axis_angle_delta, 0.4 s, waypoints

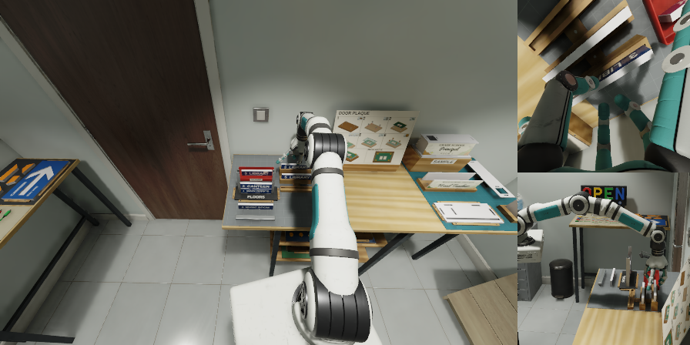R 744 -222 118, 0 0 -100, 97 -25 0, 32, tips 0 -24 147, 113 -37 129, 14 20 146, -14 19 147, -112 -37 130. Camera 22 167 871, 66 -15 -74, -23 -97 0

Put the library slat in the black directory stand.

position: -0.1 0.0 -4.0; gripper: 1.8; thumb: 0.0 0.9 0.0; index: -0.1 0.0 0.1; middle: -0.5 -0.6 0.1; ring: 0.5 -0.7 0.0; little: 0.0 0.0 0.0
